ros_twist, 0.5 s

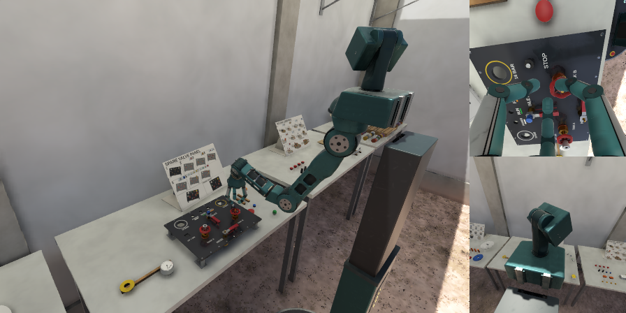R 528 56 149, 0 1 -100, -81 58 1, 29, tips 0 -23 152, 19 11 152, -20 11 152. Base. Camera -239 830 899, 65 -64 -42, -69 -72 4

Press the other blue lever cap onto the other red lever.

twist: {linear: {x: 0.035, y: -0.240, z: -0.024}, angular: {x: -0.01, y: -0.01, z: -0.40}}
gripper: {position: 0.029}
thumb: {thumb_x: 0.000, thumb_y: 0.000, thumb_z: 0.000}
index: {index_x: 0.000, index_y: 0.000, index_z: 0.000}
middle: {middle_x: 0.000, middle_y: 0.000, middle_z: 0.000}
cmd_vel: {linear: {x: 0.000, y: 0.000}, angular: {z: 0.000}}
